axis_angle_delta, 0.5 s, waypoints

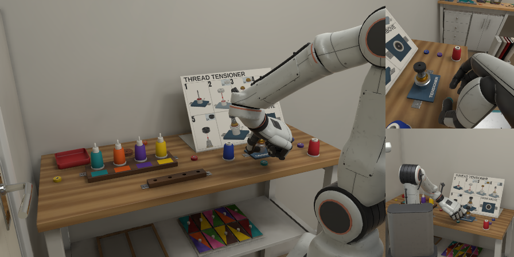R 406 -281 908, 39 -30 -87, -62 -78 -1, 15, tips 25 41 154, 24 92 157, 9 62 105, -14 57 94, -30 55 85. Base. Camera -62 684 1378, 59 -73 -34, -78 -62 -2

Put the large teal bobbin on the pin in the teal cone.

position: -0.4 -0.3 -5.2; rotation: -0.09 0.41 -0.91 1.3; gripper: 1.4; thumb: 0.0 0.0 0.0; index: 0.1 -0.1 -0.1; middle: 0.0 0.0 0.0; ring: 0.0 0.0 0.0; little: 0.0 0.0 0.0
